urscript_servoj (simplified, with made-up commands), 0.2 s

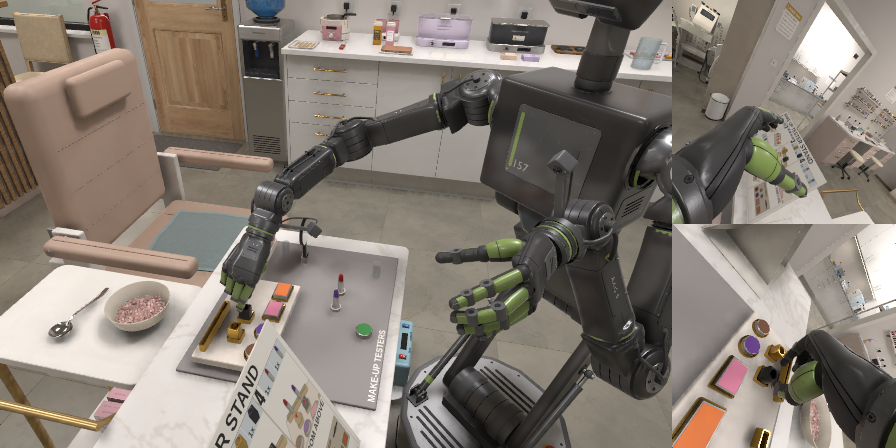R joints 56 42 -63 73 68 -42 -26, 634 -253 86, 24 -13 -96, 70 71 8, 15, tips 15 26 124, 15 68 126, 6 43 74, -10 40 66, -22 39 59. L joints 24 14 -17 140 -10 -81 95, 506 151 379, 79 -54 -29, -60 -78 -17, 96, tips 15 12 123, 21 -106 124, 4 -106 125, -13 -107 122, -28 -104 102. Torso joints 450. Base. Camera 860 415 738, -47 -69 -56, -84 55 2
right: servoj([0.9840, 0.7371, -1.0921, 1.2680, 1.1916, -0.7320, -0.4511])
right: rq_move(216)
right: set_thumb([0.015, 0.026, 0.124])
right: set_index([0.015, 0.068, 0.126])
right: set_middle([0.006, 0.043, 0.074])
right: set_ring([-0.010, 0.040, 0.066])
right: set_little([-0.022, 0.039, 0.059])
left: servoj([0.4129, 0.2438, -0.3018, 2.4371, -0.1753, -1.4094, 1.6541])
left: rq_move(0)
left: set_thumb([0.015, 0.012, 0.123])
left: set_index([0.021, -0.106, 0.124])
left: set_middle([0.004, -0.106, 0.125])
left: set_ring([-0.013, -0.107, 0.122])
left: set_little([-0.028, -0.104, 0.102])
set_torso([0.450])
set_base([0.000, 0.000, 0.0000])

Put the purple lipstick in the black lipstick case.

right: servoj([0.9921, 0.7403, -1.0891, 1.2758, 1.1928, -0.7441, -0.4458])
right: set_index([0.014, 0.067, 0.126])
right: set_middle([0.006, 0.044, 0.075])
right: set_little([-0.021, 0.039, 0.059])
set_base([0.000, 0.000, -0.0002])
